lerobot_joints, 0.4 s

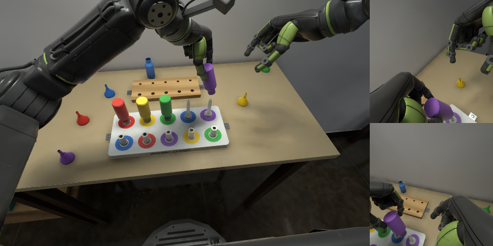R joints 61 62 -29 115 88 -81 58, 456 -214 239, -8 58 -81, 100 1 -9, 37, tips 15 11 125, 15 83 126, 6 44 74, -10 40 66, -21 39 59. L joints 82 11 -60 97 62 -85 57, 469 -103 206, -12 -26 -96, -89 45 -1, 18, tips 15 -23 124, 15 -67 125, 6 -45 63, -10 -43 56, -22 -42 51. Torso joints 345. Base. Camera 96 -10 486, 60 -6 -80, -10 -99 0
{"right_j1.pos": 61.2, "right_j2.pos": 61.6, "right_j3.pos": -29.2, "right_j4.pos": 114.5, "right_j5.pos": 88.0, "right_j6.pos": -81.5, "right_j7.pos": 58.4, "right_grip.pos": 38, "right_thumb_x.pos": 15.3, "right_thumb_y.pos": 11.5, "right_thumb_z.pos": 124.6, "right_index_x.pos": 14.6, "right_index_y.pos": 82.7, "right_index_z.pos": 125.6, "right_middle_x.pos": 5.9, "right_middle_y.pos": 43.6, "right_middle_z.pos": 73.8, "right_ring_x.pos": -10.2, "right_ring_y.pos": 40.0, "right_ring_z.pos": 66.1, "right_little_x.pos": -21.5, "right_little_y.pos": 38.7, "right_little_z.pos": 59.3, "left_j1.pos": 81.7, "left_j2.pos": 10.7, "left_j3.pos": -59.8, "left_j4.pos": 97.4, "left_j5.pos": 62.3, "left_j6.pos": -84.8, "left_j7.pos": 57.0, "left_grip.pos": 19, "left_thumb_x.pos": 15.3, "left_thumb_y.pos": -23.3, "left_thumb_z.pos": 124.3, "left_index_x.pos": 15.2, "left_index_y.pos": -67.1, "left_index_z.pos": 125.3, "left_middle_x.pos": 6.2, "left_middle_y.pos": -45.1, "left_middle_z.pos": 62.9, "left_ring_x.pos": -10.1, "left_ring_y.pos": -42.6, "left_ring_z.pos": 56.1, "left_little_x.pos": -21.9, "left_little_y.pos": -41.7, "left_little_z.pos": 51.3, "t1.pos": 345.2, "forward.pos": 0.0, "left.pos": 0.0, "turn_left.pos": 0.0}

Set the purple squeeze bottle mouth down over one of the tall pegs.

{"right_j1.pos": 61.3, "right_j2.pos": 61.5, "right_j3.pos": -29.2, "right_j4.pos": 114.6, "right_j5.pos": 87.9, "right_j6.pos": -81.5, "right_j7.pos": 58.5, "right_grip.pos": 38, "right_thumb_x.pos": 14.9, "right_thumb_y.pos": 11.2, "right_thumb_z.pos": 124.6, "right_index_x.pos": 14.7, "right_index_y.pos": 82.8, "right_index_z.pos": 125.6, "right_middle_x.pos": 5.8, "right_middle_y.pos": 43.4, "right_middle_z.pos": 73.7, "right_ring_x.pos": -10.2, "right_ring_y.pos": 40.0, "right_ring_z.pos": 66.1, "right_little_x.pos": -21.2, "right_little_y.pos": 38.6, "right_little_z.pos": 59.3, "left_j1.pos": 86.2, "left_j2.pos": 4.0, "left_j3.pos": -66.5, "left_j4.pos": 91.7, "left_j5.pos": 59.3, "left_j6.pos": -87.1, "left_j7.pos": 48.9, "left_grip.pos": 3, "left_thumb_x.pos": 16.1, "left_thumb_y.pos": -33.6, "left_thumb_z.pos": 122.2, "left_index_x.pos": 16.1, "left_index_y.pos": -55.9, "left_index_z.pos": 122.7, "left_middle_x.pos": 6.3, "left_middle_y.pos": -44.8, "left_middle_z.pos": 62.8, "left_ring_x.pos": -10.6, "left_ring_y.pos": -42.2, "left_ring_z.pos": 56.6, "left_little_x.pos": -21.4, "left_little_y.pos": -41.2, "left_little_z.pos": 51.6, "t1.pos": 345.1, "forward.pos": -0.1, "left.pos": 0.2, "turn_left.pos": 0.0}
